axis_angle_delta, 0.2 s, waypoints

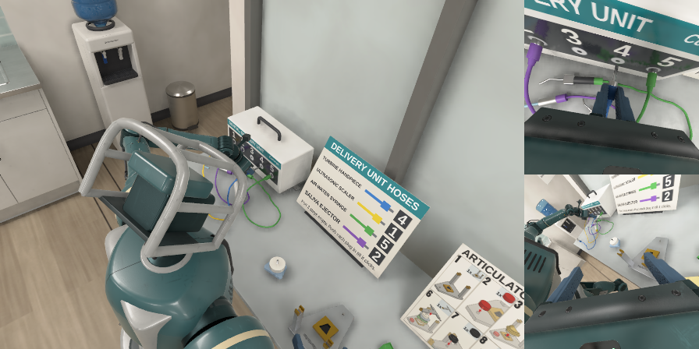R 254 -250 250, 35 85 -41, 76 -51 -41, 110. L 479 489 79, 53 8 -85, 13 -99 -1, 14. Base. Camera -26 -436 1035, 38 63 -68, 87 -50 3

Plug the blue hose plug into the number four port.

right position: 0.0 0.0 0.0
left position: 1.0 0.2 0.0; rotation: -0.05 -0.50 0.86 0.3; gripper: 0.1
base: 0.0 0.0 0.0
